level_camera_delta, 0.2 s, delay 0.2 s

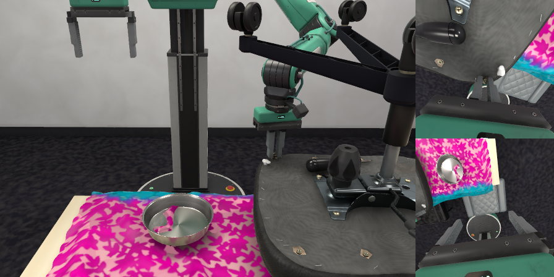R -227 118 740, 0 100 0, -100 0 1, 110. L 174 378 763, 0 100 0, -99 0 -17, 12. Camera 465, 0 41 91, 100 0 0

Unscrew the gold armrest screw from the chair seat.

R500500500500500500500 L500499500500458500496
